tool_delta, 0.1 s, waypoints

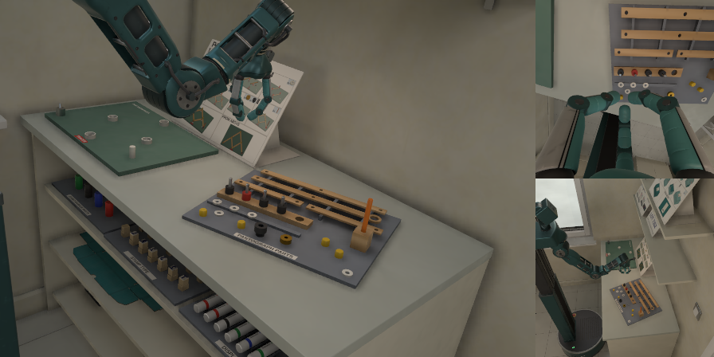R -8 385 1136, 0 100 0, 54 0 -84, 14, tips 0 -17 152, 13 7 151, -13 7 151. Base. Camera 1393, 5 43 90, 99 -12 0

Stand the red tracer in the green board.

R505528519499500502506t500498501i503501501m497501501
